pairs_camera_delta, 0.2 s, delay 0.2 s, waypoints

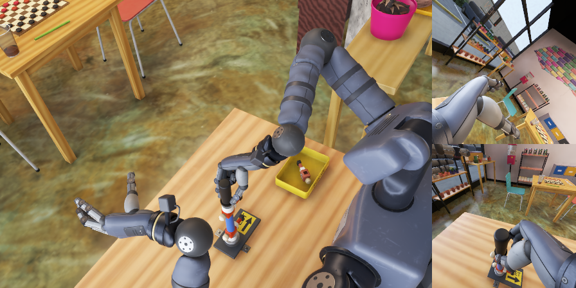R 24 129 1001, -23 90 38, -81 -39 44, 13, tips 14 25 124, 15 61 125, 7 45 63, -10 43 56, -22 42 51. L -231 97 841, -50 -60 62, 85 -46 25, 96, tips 15 12 123, 21 -106 124, 4 -106 125, -13 -107 122, -28 -104 102. Camera 1082, -10 -64 -76

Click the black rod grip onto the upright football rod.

R: position x=+0 y=+0 z=+0 rotation rx=+0.3 ry=-0.3 rz=+0.2 grip=+14 thumb thumb_x=+1 thumb_y=-10 thumb_z=+0 index index_x=+0 index_y=+16 index_z=+0 middle middle_x=+0 middle_y=-2 middle_z=+3 ring ring_x=+0 ring_y=-2 ring_z=+4 little little_x=+1 little_y=-2 little_z=+2 | L: position x=+0 y=+0 z=+0
